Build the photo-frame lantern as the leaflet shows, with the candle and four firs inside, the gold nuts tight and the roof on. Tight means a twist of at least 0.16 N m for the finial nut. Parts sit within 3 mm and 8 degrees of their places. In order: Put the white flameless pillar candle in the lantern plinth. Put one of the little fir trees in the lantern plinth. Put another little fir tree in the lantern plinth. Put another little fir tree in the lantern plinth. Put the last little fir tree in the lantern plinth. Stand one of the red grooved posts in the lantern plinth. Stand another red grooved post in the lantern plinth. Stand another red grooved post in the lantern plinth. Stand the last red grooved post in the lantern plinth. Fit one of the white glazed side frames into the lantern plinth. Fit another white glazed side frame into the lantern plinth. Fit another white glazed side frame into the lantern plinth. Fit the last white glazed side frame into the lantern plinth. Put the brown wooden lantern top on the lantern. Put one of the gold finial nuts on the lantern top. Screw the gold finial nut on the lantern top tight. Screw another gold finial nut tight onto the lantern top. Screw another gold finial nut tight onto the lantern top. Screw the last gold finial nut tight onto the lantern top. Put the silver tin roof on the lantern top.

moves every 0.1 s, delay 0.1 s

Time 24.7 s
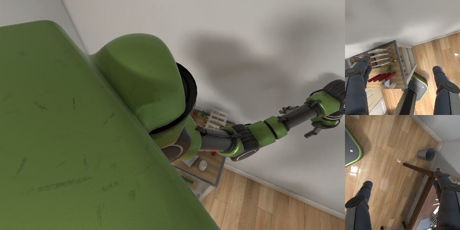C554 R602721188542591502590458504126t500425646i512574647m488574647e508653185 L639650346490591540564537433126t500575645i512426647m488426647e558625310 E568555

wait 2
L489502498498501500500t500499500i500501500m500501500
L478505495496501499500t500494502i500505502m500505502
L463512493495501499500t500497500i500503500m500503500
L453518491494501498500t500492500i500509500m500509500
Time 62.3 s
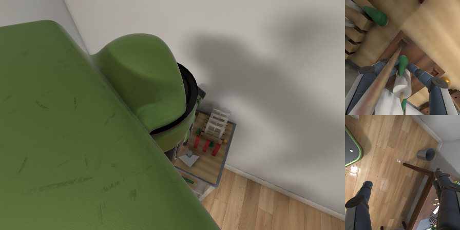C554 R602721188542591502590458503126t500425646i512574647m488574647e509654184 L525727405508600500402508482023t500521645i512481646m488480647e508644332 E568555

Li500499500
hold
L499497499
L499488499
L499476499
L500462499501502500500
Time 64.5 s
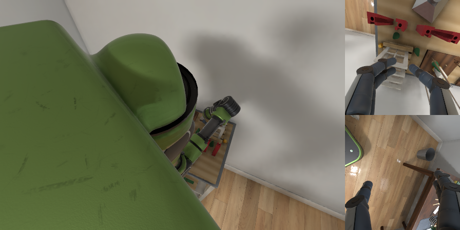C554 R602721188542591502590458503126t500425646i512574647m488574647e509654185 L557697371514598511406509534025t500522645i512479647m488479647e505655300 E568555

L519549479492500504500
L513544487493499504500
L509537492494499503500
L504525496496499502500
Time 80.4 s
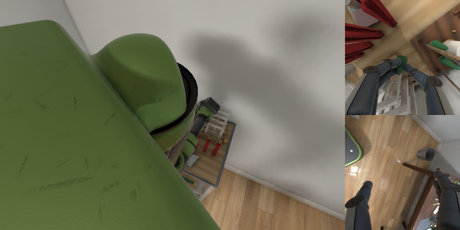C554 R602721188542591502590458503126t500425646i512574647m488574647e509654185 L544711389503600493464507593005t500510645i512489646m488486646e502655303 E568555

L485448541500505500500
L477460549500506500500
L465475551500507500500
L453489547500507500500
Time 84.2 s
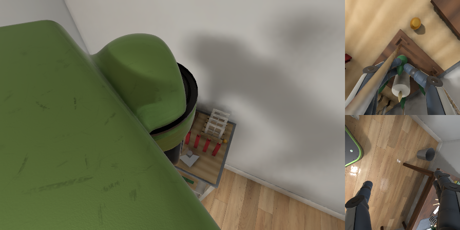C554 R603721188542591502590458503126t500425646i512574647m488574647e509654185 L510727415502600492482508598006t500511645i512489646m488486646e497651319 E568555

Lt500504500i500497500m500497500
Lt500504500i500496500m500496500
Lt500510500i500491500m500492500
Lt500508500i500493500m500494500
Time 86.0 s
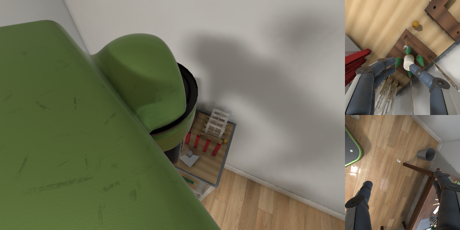C554 R603721188542591502590458503126t500425646i512574647m488574647e509654184 L513702409504600493490508599028t500523646i512478647m488478647e496653313 E568555

L536461453500512494500t500502500i500498500m500498500
L542472449500512494500
L545481447501512494500t500502500
L547489446500512494500
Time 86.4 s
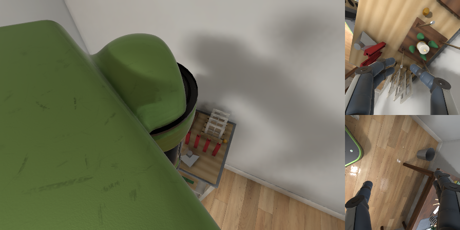C554 R603721188542591502590458503126t500425646i512574647m488574647e509654185 L525690396509599493503507600032t500525646i512476647m488476647e496655304 E568555

L548495445500512494500t500501500i500499500m500499500
L548500445500512494500
L548503445500512494500
L547506445500512494500
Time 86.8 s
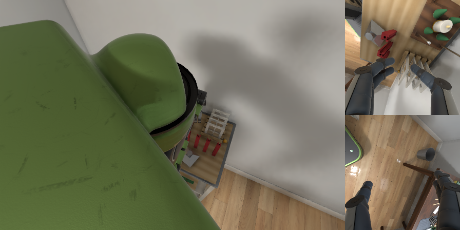C554 R602721188542591502590458503126t500425646i512574647m488574647e509654185 L540688379514599492516506599034t500526646i512475647m488475647e494657293 E568555

L546509445499512494500
L545512446499512493500
L543516449499512493500
L539519453499511494500
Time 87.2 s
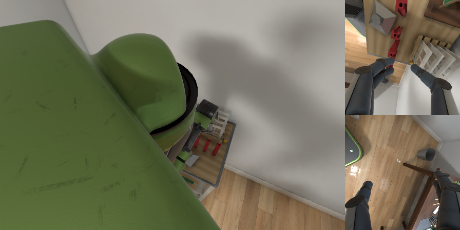C554 R602721188542591502590458503126t500425646i512574647m488574647e509654185 L555691362518598490529505596034t500526646i512475647m488475647e490657285 E568555

L534522459499510495500
L526524468499510495500
L519525477499509495500
L511518486
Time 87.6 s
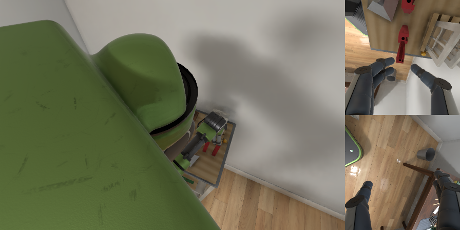C554 R602721188542591502590458503126t500425646i512574647m488574647e509654185 L566698350522597487540503592034t500526646i512475647m488475647e486656282 E568555

L505510493
hold
hold
hold
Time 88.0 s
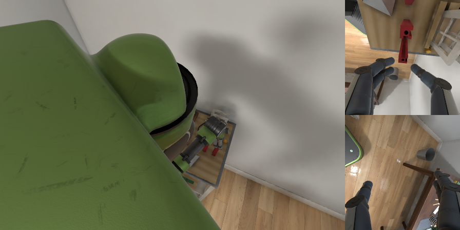C554 R603721188542591502590458503126t500425646i512574647m488574647e509654185 L568701347524596485543503590034t500526646i512475647m488475647e484656281 E568555

L499507500
L499515500
L498523500499501500500
L498525500
L498524500
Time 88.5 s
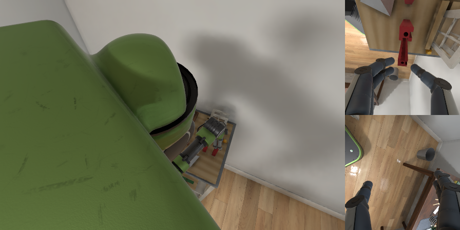C554 R602721188542591502590458503126t500425646i512574647m488574647e509654185 L568705347524596485544503590034t500526646i512475647m488475647e484656281 E568555

L498521500
L498517499
L499513499
L499508499
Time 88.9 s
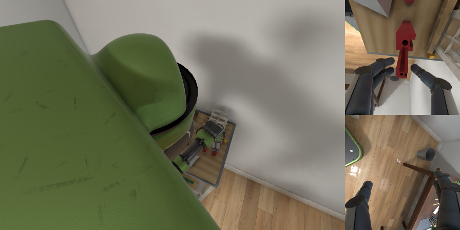C554 R602721188542591502590458503126t500425646i512574647m488574647e509654185 L567712348524596484544504590034t500526646i512475647m488475647e484656281 E568555

hold
L499501500
Lt500495500i500505500m500505500
Lt500494500i500506500m500506500
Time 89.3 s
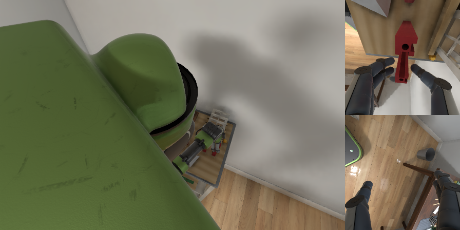C554 R602721188542591502590458503126t500425646i512574647m488574647e509654185 L567714348524596484544504590034t500526646i512475647m488475647e484656281 E568555

Li500506500
Lt500494500i500506500m500506500
Lt500494500i500506500m500506500
Lt500494500i500506500m500506500
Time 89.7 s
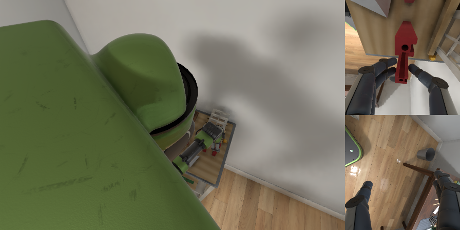C554 R602721188542591502590458503126t500425646i512574647m488574647e509654185 L567714348524596484544504590022t500520646i512481647m488481647e484656281 E568555

Lt500498499i500502499m500502499
Lt500494497i500505497m500505497
Lt500488495i500509496m500509496
Lt500485494i500512496m500511496
Li500511496
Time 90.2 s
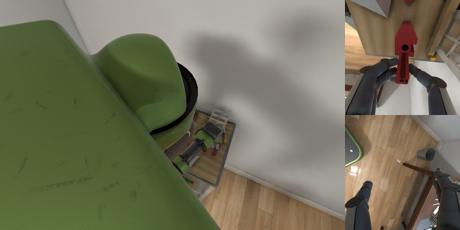C554 R602721188542591502590458503126t500425646i512574647m488574647e509654185 L567714348524596484544504590016t500517645i512484646m488484646e484656281 E568555

Lm500511496
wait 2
L499490499t500488495
L499480499i500510497m500510497
L500467500500498500500t500489496
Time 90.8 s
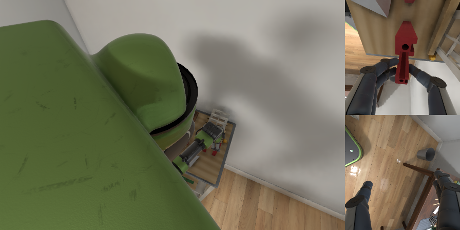C554 R602721188542591502590458503126t500425646i512574647m488574647e509654185 L567713347524596484544504590015t500516645i512484647m488484646e484656281 E568555

L500457501500496500500i500509497
L500447507500490500500t500490496
L499441514500484499500
L497439524500479499500m500509497
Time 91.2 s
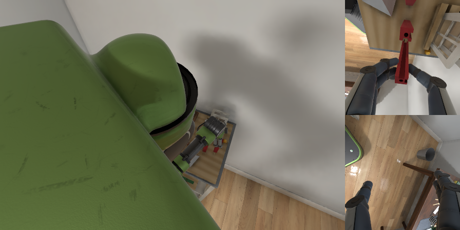C554 R603721188542591502590458503126t500425646i512574647m488574647e509654185 L567700349525596486539504592015t500516645i512484647m488484647e484656281 E568555

L495440532499476499500
L491444540499473500500
L487449547500472500500
L483456552500471500500
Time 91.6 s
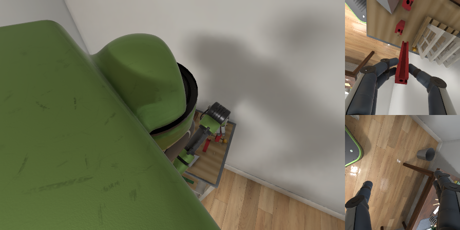C554 R603721188542591502590458503126t500425646i512574647m488574647e509654185 L566682359529595492514504599016t500516645i512484647m488484647e490657286 E568555

L479462556500471500500
L476469559500470501500
L474474561500470501500
L474480562500469501500
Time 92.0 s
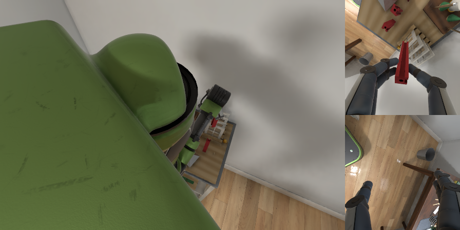C554 R602721188542591502590458503126t500425646i512574647m488574647e509654185 L560670377530595501482504598015t500516645i512484647m488484647e499656296 E568555

L474484563500469501500
L474488564500468501500
L474491564500468501500
L475493562501468501500
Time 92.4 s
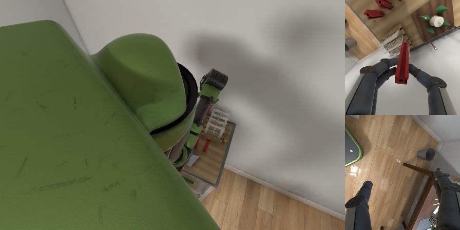C554 R602721188542591502590458503126t500425646i512574647m488574647e509654185 L552666397527596510450505587015t500516645i512484647m488484647e505653310 E568555

L477496558501470501500
L480498551501472501500
L483500543501473500500
L487502534501473500500
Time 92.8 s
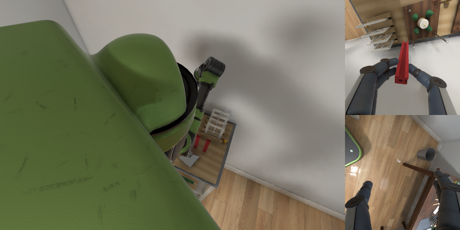C554 R602721188542591502590458503126t500425646i512574647m488574647e509654184 L545665415522596518425504566015t500516645i512484647m488484647e510648323 E568555

L490503526501474500500
L493502516500480501500
hold
L498499502
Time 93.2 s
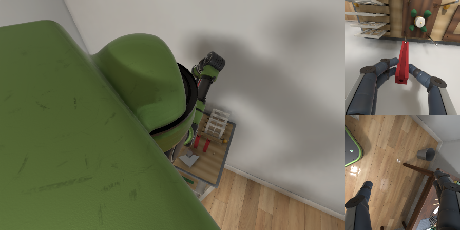C554 R602721188542591502590458503126t500425646i512574647m488574647e509654184 L542666424516596523411504545015t500516645i512484647m488484647e513644330 E568555

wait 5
L500499498
hold
Lt500491497
hold
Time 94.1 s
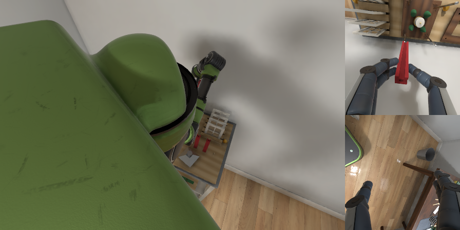C554 R602721188542591502590458503126t500425646i512574647m488574647e509654184 L542666424515596524410504543015t500516645i512484647m488484647e513643331 E568555

hold
L499500497500500498500
L499501497
L498503497500500498500
L499504497
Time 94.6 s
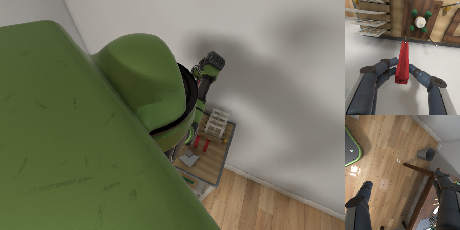C554 R602721188542591502590458503126t500425646i512574647m488574647e509654184 L542666424517596524410505543016t500517645i512484647m488484647e513643331 E568555

L499504498500500499500
L499505498
L499506498
L499507498
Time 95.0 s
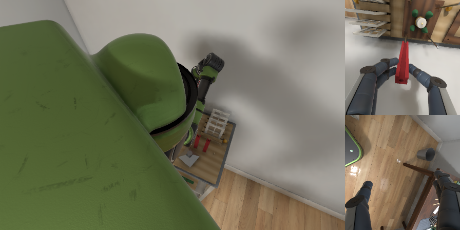C554 R602721188542591502590458503126t500425646i512574647m488574647e509654184 L542668424517596524410506542016t500517645i512484647m488484647e513644330 E568555

L500507499
L500506499
hold
hold
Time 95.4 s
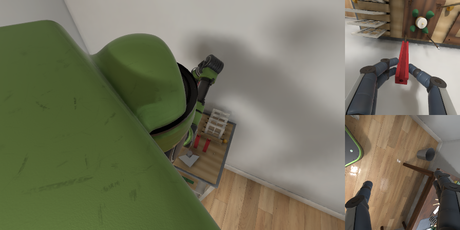C554 R602721188542591502590458503126t500425646i512574647m488574647e509654184 L542670424518596524410506543016t500517645i512484647m488484647e512644330 E568555

hold
L499499499
L499497499
hold
L499497499501500500500
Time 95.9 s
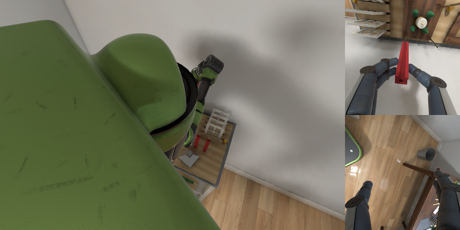C554 R602721188542591502590458503126t500425646i512574647m488574647e509654185 L542670424517596524410506543016t500517645i512484647m488484647e512644330 E568555

L499498498
L499500498
L500502498
L500503498
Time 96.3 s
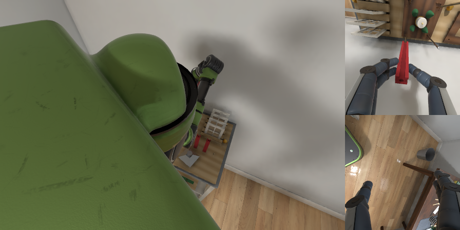C554 R602721188542591502590458503126t500425646i512574647m488574647e509654184 L542670424517595524410506543016t500517645i512484647m488484647e512644329 E568555

hold
hold
L499500499
hold
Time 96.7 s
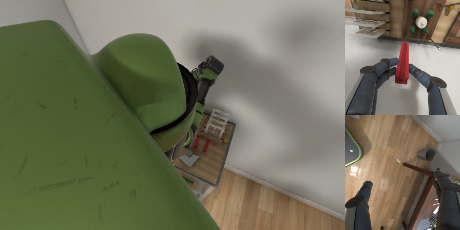C554 R602721188542591502590458503126t500425646i512574647m488574647e509654184 L542671424517595524410506543016t500517645i512484647m488484647e512645329 E568555

hold
hold
L499510498
L499522498
L499537498
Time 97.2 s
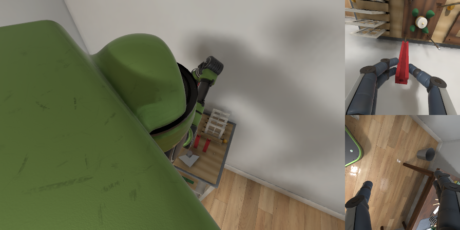C554 R602721188542591502590458503126t500425646i512574647m488574647e509654184 L542673424517595524410506543016t500517645i512484647m488484647e512645329 E568555

L500546498
L500551499
L500553498500501500500
L498550498
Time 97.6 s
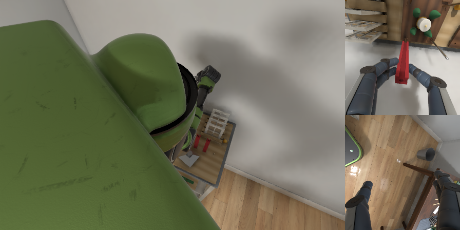C554 R602721188542591502590458503126t500425646i512574647m488574647e509654184 L542687424517595524410506543016t500517645i512484647m488484647e511646326 E568555

L497545497
L497538498
L497532497
L498525497
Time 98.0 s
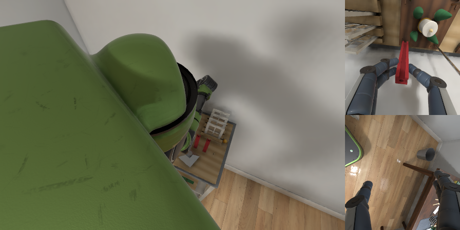C554 R602721188542591502590458503126t500425646i512574647m488574647e509654184 L541701424517596524410506543016t500517645i512484647m488484647e510647325 E568555

L498519497
L499514498
L499510498
L499506499
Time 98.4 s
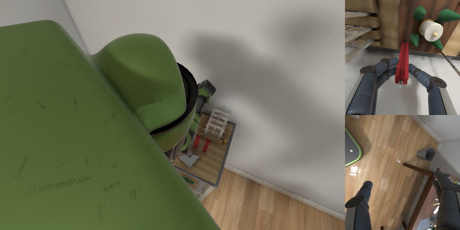C554 R602721188542591502590458503126t500425646i512574647m488574647e509654184 L541708423518595524410506543016t500517645i512484647m488484647e510647325 E568555

L500504499
L501503499
L501503499
L501502499
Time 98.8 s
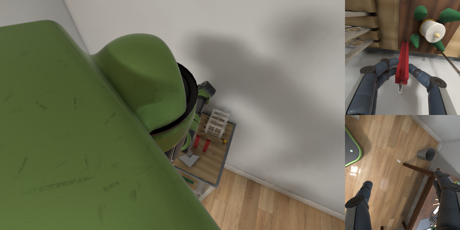C554 R602721188542591502590458503126t500425646i512574647m488574647e509654184 L542710424517596524410506543016t500517645i512484647m488484647e510647325 E568555

hold
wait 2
Lt500496498i500505498m500505498
Lt500501500i500500501m500501500
Lt500501500i500498500m500498500
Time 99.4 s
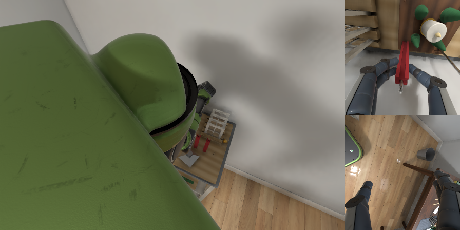C554 R602721188542591502590458503126t500425646i512574647m488574647e509654185 L542710424517595524410506543016t500517645i512484647m488484647e510647326 E568555

Lt500502500i500497500m500497500
Lt500503500i500496500m500496500
Lt500508500i500492500m500492500
hold
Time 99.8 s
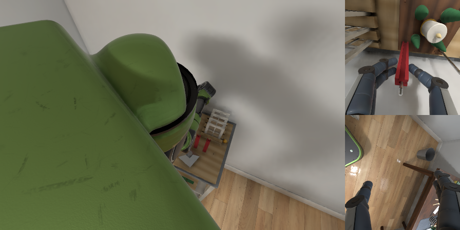C554 R602721188542591502590458503126t500425646i512574647m488574647e509654184 L542711424517596524410506543023t500520645i512481647m488481647e510647325 E568555

Lt500505500
hold
hold
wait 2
L499493499
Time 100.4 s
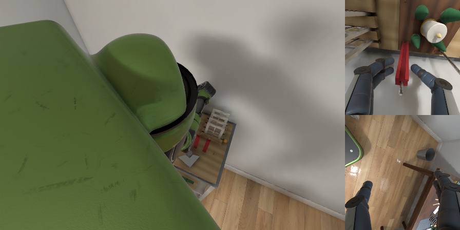C554 R602721188542591502590458503126t500425646i512574647m488574647e509654184 L542711424517596524410506543035t500527645i512474647m488474647e510647325 E568555

L499483499
L498470498500502501500
L497459497499507504500
L493453489499516509500
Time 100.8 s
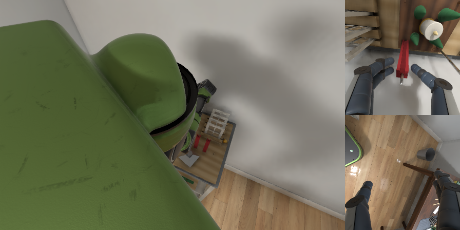C554 R602721188542591502590458503126t500425646i512574647m488574647e509654184 L542705424517596524410505544035t500527645i512474647m488474647e510647325 E568555

L486453475498526515500
L482460459497534520500
L481471445496538522500
L484482436494540524500
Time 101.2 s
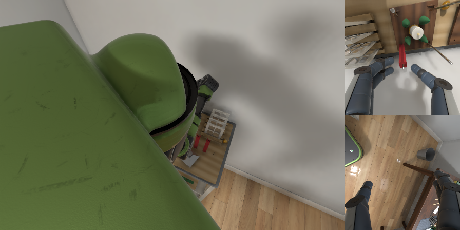C554 R602721188542591502590458503126t500425646i512574647m488574647e509654184 L538692416508598518426494567035t500527645i512474647m488474647e508649319 E568555

L486491432493540525500
L487497432492539526500
L488503434491538527500
L489508437491538529500
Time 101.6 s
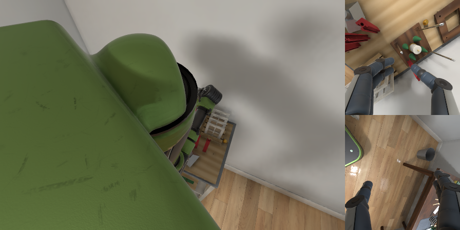C554 R602721188542591502590458503126t500425646i512574647m488574647e509654185 L533689396488599512464484592035t500527645i512474647m488474647e502655304 E568555

L489514440491537530500
L489518444491536531500
L490522449492534531500
L491525457493532531500
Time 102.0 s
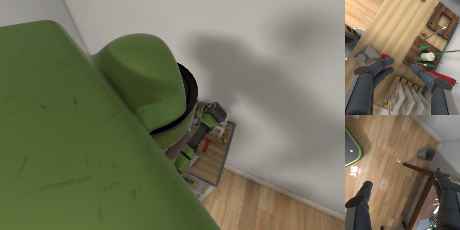C554 R602721188542591502590458503126t500425646i512574647m488574647e509654185 L530693377461591513507489599035t500527645i512474647m488474647e494657290 E568555

L493528466495530531500
L495524477496524526500
hold
L499507495499507508500
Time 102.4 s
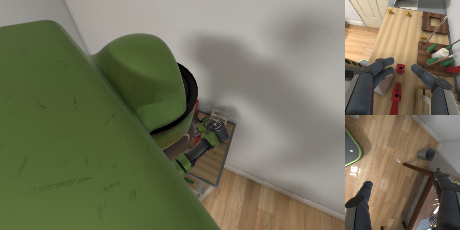C554 R603721188542591502590458503126t500425646i512574647m488574647e509654185 L527700367439576524539502592035t500527645i512474647m488474647e487657284 E568555

hold
hold
hold
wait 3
L498500500
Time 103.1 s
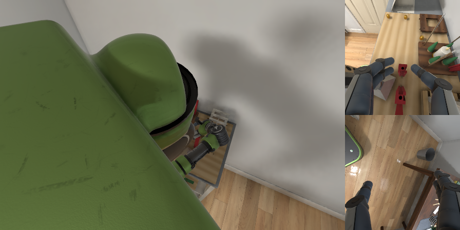C554 R602721188542591502590458503126t500425646i512574647m488574647e509654185 L527702367437573526542504590035t500527645i512474647m488474647e486657284 E568555

hold
hold
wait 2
L499507500
L500515500
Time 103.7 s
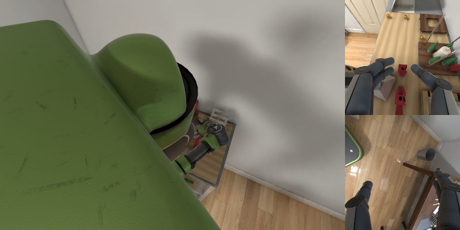C554 R602721188542591502590458503126t500425646i512574647m488574647e509654185 L527702367437573526542504590035t500527645i512474647m488474647e486657283 E568555

L500522500
L500525500
L499524500501501499500
L499522500
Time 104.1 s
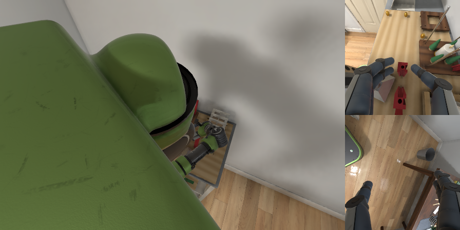C554 R602721188542591502590458503126t500425646i512574647m488574647e509654185 L527707367437573526542504591035t500527645i512474647m488474647e487657284 E568555

L499517499
L499513499
L499508499
hold
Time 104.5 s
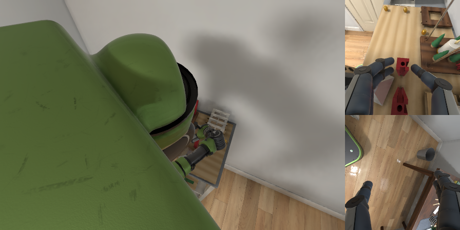C554 R602721188542591502590458503126t500425646i512574647m488574647e509654185 L527714367438573527543503590035t500527645i512474647m488474647e487657284 E568555

hold
Lt500496500i500505500m500505500
Li500506500
Lt500496500m500505500
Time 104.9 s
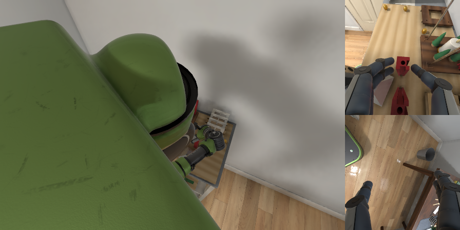C554 R602721188542591502590458503126t500425646i512574647m488574647e509654185 L527715367438573527543503590034t500526645i512475647m488475647e487657284 E568555

Lt500496501i500506500m500505500
Lt500496500i500506500m500505500
Lt500495500i500506500m500505500
Lt500494500i500506500m500505500
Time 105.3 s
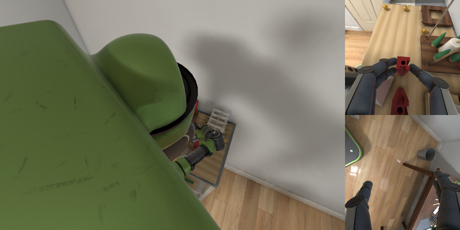C554 R602721188542591502590458503126t500425646i512574647m488574647e509654185 L527715367438573527543503590022t500521646i512482647m488481647e487657284 E568555

Lt500499500i500501500m500505500
Lt500497499i500504499m500503499
Lt500492496i500508496m500506497
Lt500486494i500511495m500509496
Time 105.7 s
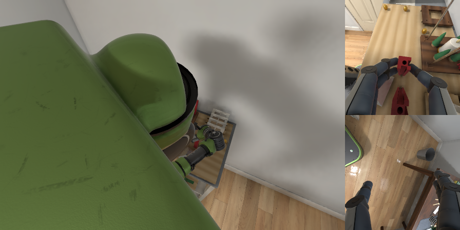C554 R602721188542591502590458503126t500425646i512574647m488574647e509654185 L527715367438573527543503590018t500519646i512485647m488484647e487657284 E568555

Lt500485494i500512495m500510496
hold
Lt500487495m500510496
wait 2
L499490500
L499480500t500489496i500510497m500509497
